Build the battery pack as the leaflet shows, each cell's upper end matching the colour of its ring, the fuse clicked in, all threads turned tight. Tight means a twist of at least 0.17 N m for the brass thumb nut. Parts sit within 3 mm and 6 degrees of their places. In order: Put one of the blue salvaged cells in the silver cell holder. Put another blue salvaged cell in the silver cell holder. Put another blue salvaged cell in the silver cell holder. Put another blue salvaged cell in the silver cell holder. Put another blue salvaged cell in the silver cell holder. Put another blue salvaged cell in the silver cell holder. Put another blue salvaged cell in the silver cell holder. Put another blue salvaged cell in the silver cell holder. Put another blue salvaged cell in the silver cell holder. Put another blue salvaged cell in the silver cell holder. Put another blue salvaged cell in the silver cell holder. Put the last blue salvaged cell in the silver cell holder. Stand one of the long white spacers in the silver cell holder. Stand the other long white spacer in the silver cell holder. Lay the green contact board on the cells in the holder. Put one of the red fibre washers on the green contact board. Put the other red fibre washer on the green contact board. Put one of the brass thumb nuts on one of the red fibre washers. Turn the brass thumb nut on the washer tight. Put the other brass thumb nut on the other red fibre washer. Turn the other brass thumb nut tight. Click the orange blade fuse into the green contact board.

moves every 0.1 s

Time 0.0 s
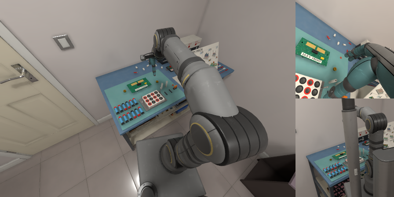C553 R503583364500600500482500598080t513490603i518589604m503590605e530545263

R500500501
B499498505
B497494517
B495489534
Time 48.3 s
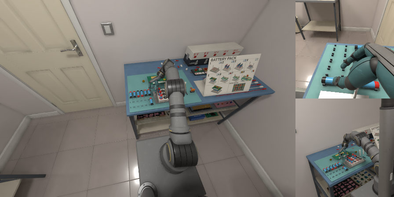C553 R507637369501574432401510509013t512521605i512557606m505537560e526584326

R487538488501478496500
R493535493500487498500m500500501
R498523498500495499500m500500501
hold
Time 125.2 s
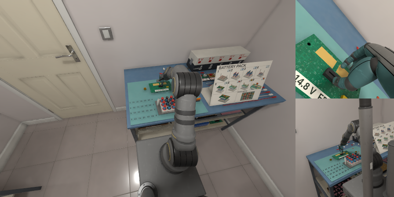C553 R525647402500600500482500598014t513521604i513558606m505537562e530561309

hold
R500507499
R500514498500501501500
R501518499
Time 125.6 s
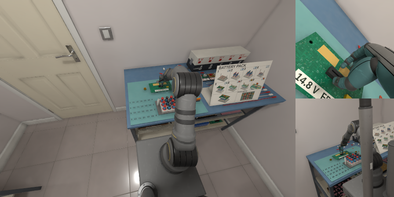C553 R525650401499600500482500598014t513521604i513558606m505537562e530561309

R501515499t500502500i500495499
R501509500t500504500i500493499
R500504500500500499500i500494500
Rt500504500i500495500
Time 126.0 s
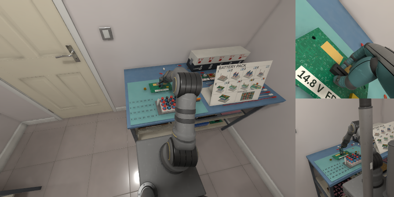C553 R525654401500600500482500598008t513524604i513552606m505537562e531563311

Rt500503500i501495500
Rt500503501i500499500
Rt501503499i501495498
Rt501508497i502490496m500500497
R500496500t501512496i502486495
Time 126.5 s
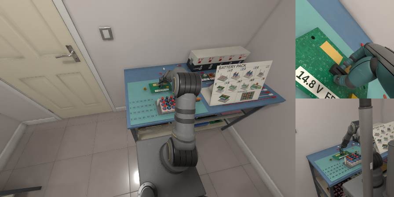C553 R525654401500600500482500598005t513525604i514549605m505537561e531563311

R500490500t501513496i502488496
R501480496i502488496m500500497
R503468488
R507459474m500500497
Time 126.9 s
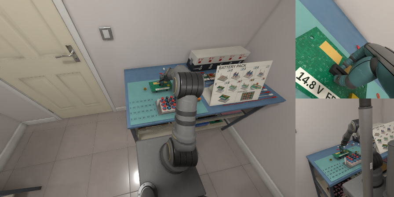C553 R526647399500600500483500598005t513525604i514549605m505537558e530559307

R511456457
R515463443m500500497
R517474433
R518485429
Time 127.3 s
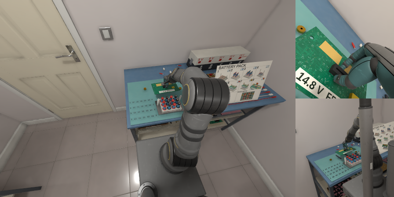C553 R531633377500600501483499598005t513525604i514549605m505537555e531548287

R519493427499499500500m500501498
R517497434
R514499446
R509500465
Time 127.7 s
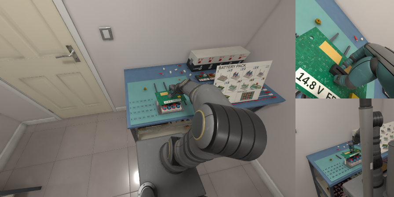C553 R537631354500600501482499598005t513525604i514549605m505538553e531545265

R505500482
hold
hold
hold
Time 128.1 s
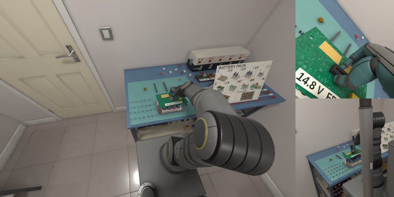C553 R537631351500600500482500598005t513525604i514549605m505538553e530545260

R501504502501503499500
R502506502503506498500
R501505501t502513496
R501502501
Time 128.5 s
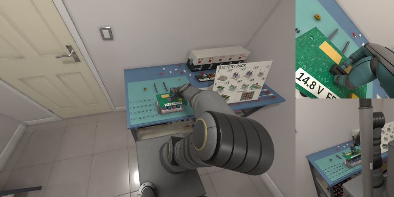C553 R538633352502600503487497599005t513526604i514549605m505538553e530545260

hold
hold
hold
R500501500
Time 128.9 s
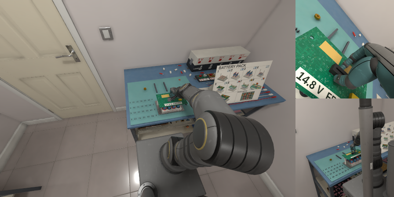C553 R538633352502600503487497599005t513526604i514549605m505538553e530545260

R500502500501500500500
R500504500
R501504501
hold
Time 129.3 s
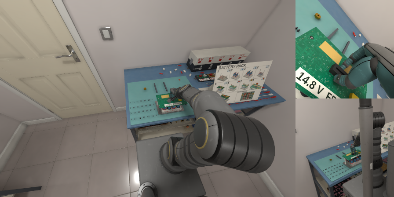C553 R538634352502600504487496599005t513526604i514549605m505538553e531545261

hold
hold
R499505501
R500509501
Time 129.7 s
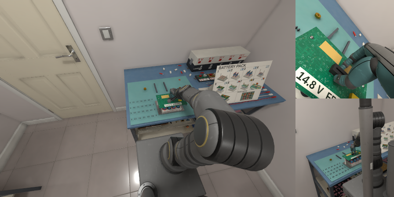C553 R538636352502600504487496599005t513526604i514549605m505538553e531545261

R500509500
hold
Rt503513496
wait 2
Rt501507498i500494498
Rt499500500i500499500
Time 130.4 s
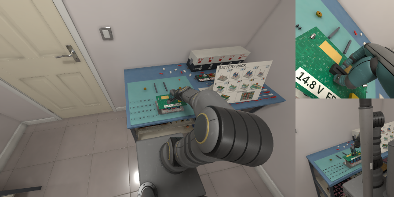C553 R538637352502600504487496599005t513526604i514549605m505538553e532545263

Rt500499500i500501500
R500499501t500498500i500501500
R500494501t500498500i500502500
R501489501t500497500i500503500
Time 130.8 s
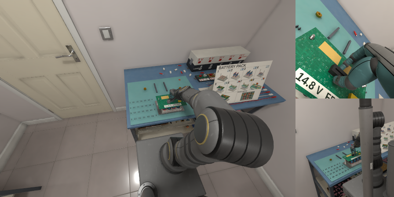C553 R538636352502600504487496599009t513523604i514552606m505538553e531545262

R501490500t500496500i500507500m500499503
Rt500497500i499506500
R500499501t500499500m500498506
Rm500499506
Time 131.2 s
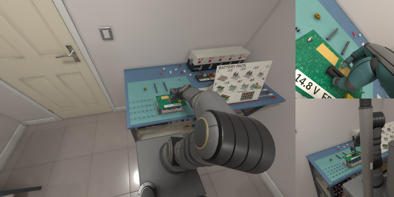C553 R538634352502600504487496599014t513520604i513558606m505537557e531545261

Rm500500503
Ri500502500
Rt500493501i500509501
Rt500482502i500520501m500500501
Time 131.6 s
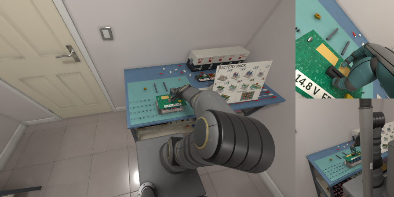C553 R538634352502600504487496599020t513517605i513564606m505536560e531545261

Rt500474500i500526499m500500502
Rt500476498i500521497m500500503
hold
hold
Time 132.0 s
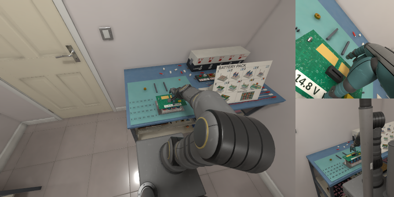C553 R538634352502600504487496599058t512491604i513588604m505536562e531545261

hold
hold
R516497507500508500500t500508500i500495501
R533496514499517500500t500512496i500490498
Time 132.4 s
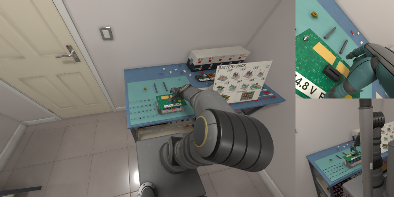C553 R541634353502600504493496600054t513494604i513585605m505536563e531545261

R551502522499526501500t500515490i500488494
R560511525499531501500t500513487i500488487
R562516526500533501500t500511491i500490489
R559517524500532501500t501511495i501490493
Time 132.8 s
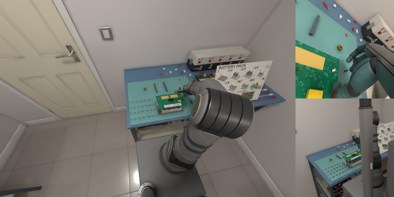C553 R562637362501600501531498595029t513511592i513569593m505536563e533545274

R559517525501533501500t501510498i501490498
R563518526500535500500t501505499i501490499
R566520527500536500500i500495500
R567523527500536500500t500502500i500495500e497532564
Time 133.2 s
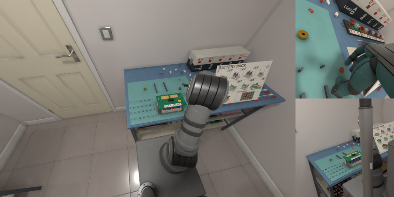C553 R586645371500600500569500572017t514518591i514559592m505536563e536551293

R555528522500531499500t500501500i500499500
R534532514500522499500t500500499i501495498m500500499
R515527507500513499500t500502500i500499500m499500500
R505516502t500501500i500499500
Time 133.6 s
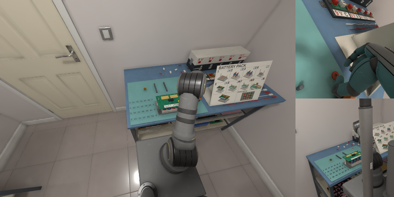C553 R598655376500600500586500551014t514520590i514556591m505536562e535562310

Rt500504499i500497499m500500498
Rt500502500i500500501m501500500
Rt500503499i500498499
R500501500t501501501i500502501m500500501
R500507499
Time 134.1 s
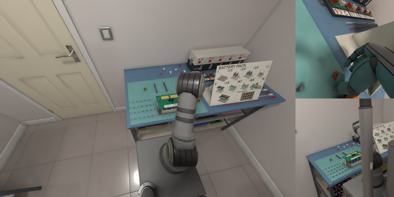C553 R598656376500600500586500551010t514523590i515555591m506536562e535564312

R499514498
R499516498
R499512499
R500506499
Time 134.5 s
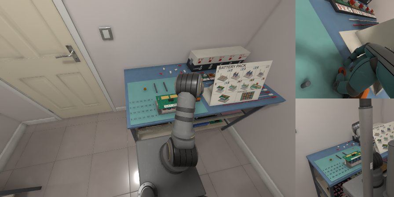C553 R597661375500600500586500551011t515523591i515556592m505536562e534566314

hold
R500502500t499500500
Rt500503500i500497500
Rt500505500i500495500
hold
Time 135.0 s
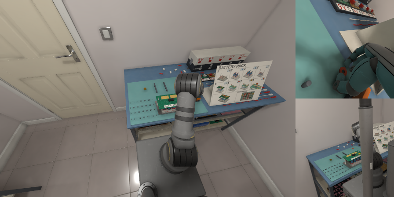C553 R598661375500600500586499551008t515525591i515555591m505536562e534566314

Ri501495500
Ri501496501
Rt500498499i500499499
Rt500501498i500497498m500500498
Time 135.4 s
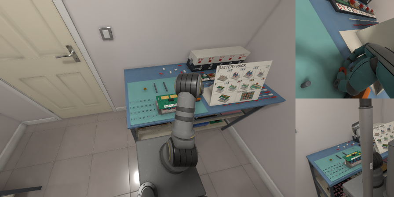C553 R598661375500600500586499551005t515526591i515552592m505536562e534566314

Rm500500497
Rt500503499
Rm500500497
Rm500500497
Ri500496499
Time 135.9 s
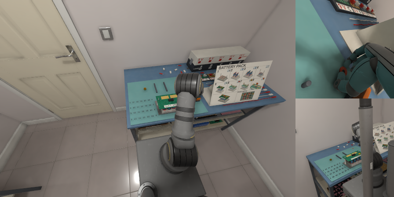C553 R598661375500600500586500551006t515526590i515552591m505536558e534566314

Rm500500497
hold
R500498500
R500494500500499500500
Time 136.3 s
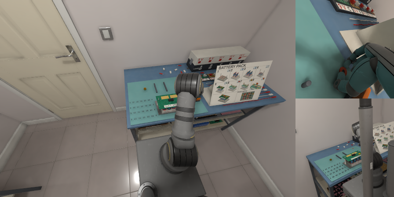C553 R597661375500600500586500551006t515526590i515552591m505536555e535566314

R493487497500493500500
R482480493500483500500
R470476489500473500500
R464475487500466501500
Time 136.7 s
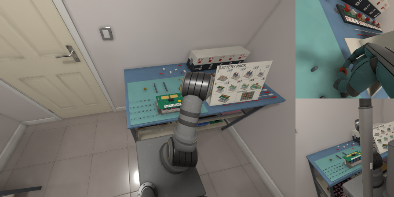C553 R590654372500600500572500570006t515526590i515552591m505536555e537558306

R462475487500463500500
R465475488500464500500
R467477489500467500500e522487456
R468478489499467500500e516491462
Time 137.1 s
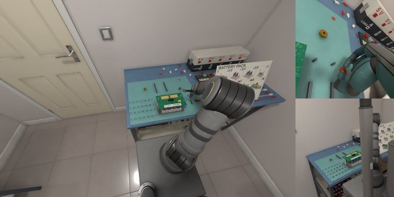C553 R579647368500600500539500592006t515526590i515552591m505536555e546550287

R463477488500465500500e509493466
R461475488500463501500e504494469
R465478489500467501500
R471485492500474501500
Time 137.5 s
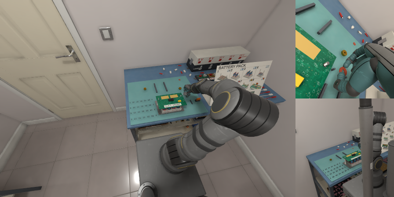C553 R565638363501600500496500600006t515526590i515552591m505536555e547548276

R483492495500485501500
R492497498500493502500
hold
hold
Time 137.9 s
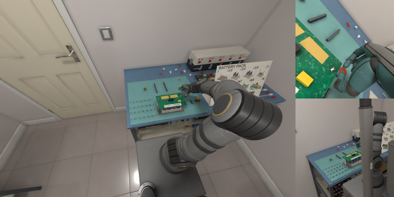C553 R560636362500600500482500598006t515526590i515552591m505536555e547547274

hold
R497501500
R493503499499500499500
R490504498
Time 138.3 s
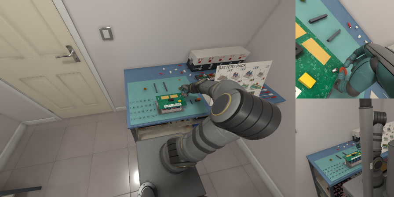C553 R559637361501600500482501598006t515526590i515552591m505536555e546547274

R490504498
hold
hold
hold
R499501501499500500500
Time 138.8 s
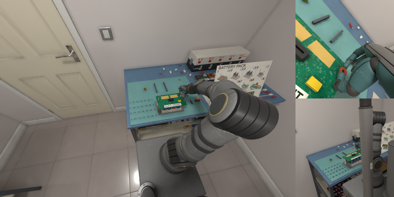C553 R557638361501600499482501598006t515526590i515552591m505536555e545547274

R499503501
R499504501
R500505500
R500507500
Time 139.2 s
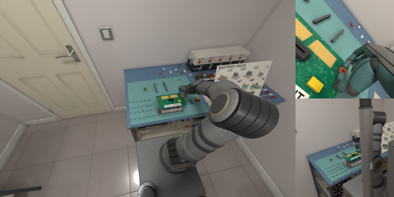C553 R557639361501600499482502598005t515526590i515551591m505536555e546547275

R500508500m500501499
R500506501
hold
Ri500498500
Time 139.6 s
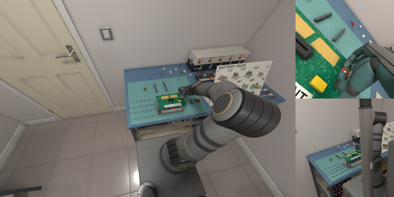C553 R557641361501600498482502598004t515527590i515550590m505537554e548548275

Rt500501500i500499501m500500501
Rm500500502
Rm500500501
Rt500500499i500500499m500500499
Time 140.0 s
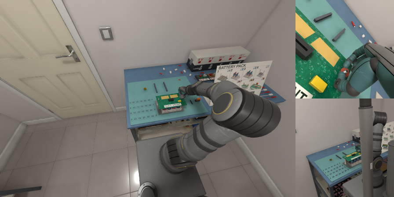C553 R557641361501600498482502598004t515526590i515550591m505537555e548548275

Rt500499500i500501499
Rt500498500i500502499
Rt500497500i500503500
hold
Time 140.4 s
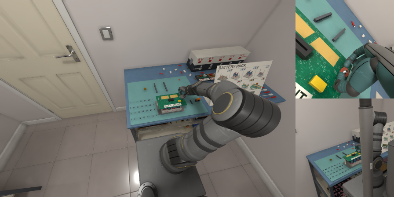C553 R557641361501600498482502598007t515525590i515552590m505537554e548548275

Ri500503500m500500502
Ri499503500m500500505
Ri499503501m500499506
Rm500500505
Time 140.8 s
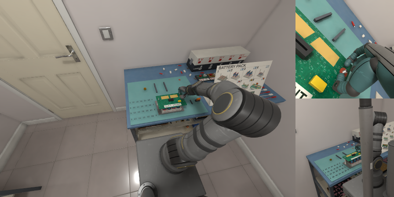C553 R557641361501600498482502598010t515523590i515555591m505537558e548548275

Rm500500504
Rm500500502
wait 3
R500498500i500501501
R500492500
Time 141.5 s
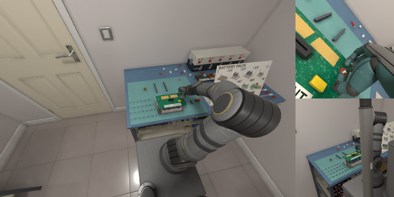C553 R557641361501600499482502598010t515523590i514556591m505537562e548548275

R501487503500501500500
R504486516500503500500
R508491532500505500500
R513502551500507501500m500500501
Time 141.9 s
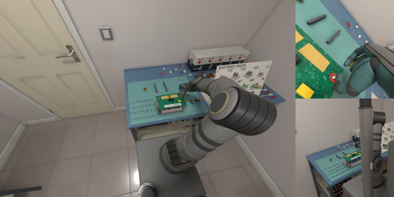C553 R558636366501600498485502599010t515523590i514557592m505537562e548548277

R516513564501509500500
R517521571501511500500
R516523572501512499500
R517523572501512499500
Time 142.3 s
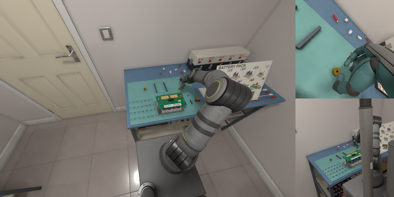C553 R564643391499600498498502600010t515523590i514557592m505537563e555558298

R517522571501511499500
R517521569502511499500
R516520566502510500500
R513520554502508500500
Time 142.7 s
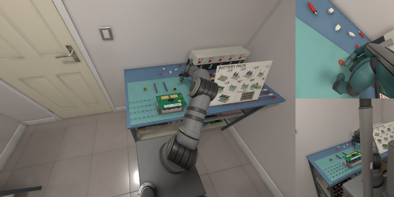C553 R570650417500600499512501599010t515523590i514557592m505537563e553578318

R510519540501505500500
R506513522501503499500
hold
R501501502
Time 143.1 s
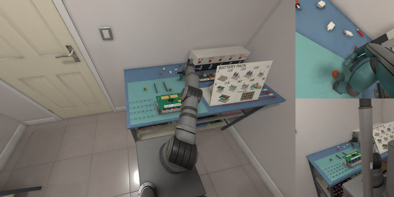C553 R573656427500600499516501599010t515523590i514557592m505537563e551596326

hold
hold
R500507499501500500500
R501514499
